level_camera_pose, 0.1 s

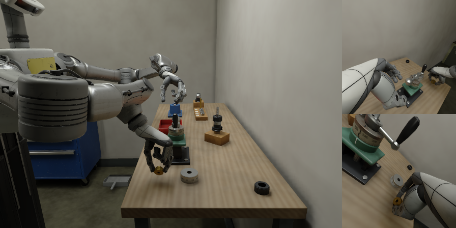R -48 366 647, -3 98 -19, 99 1 -12, 13, tips 15 29 134, 16 69 135, 7 49 67, -11 46 60. L -11 209 951, -25 76 -60, -92 0 39, 45, tips 14 -20 134, 25 -81 135, 6 -81 135, -11 -43 71. Camera 413, -1 28 96, 100 3 0
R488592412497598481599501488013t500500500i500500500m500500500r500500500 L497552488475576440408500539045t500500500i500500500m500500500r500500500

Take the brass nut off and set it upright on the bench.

R488592412495594465599500488000t501520494i503480493r500499501 Lr500500501
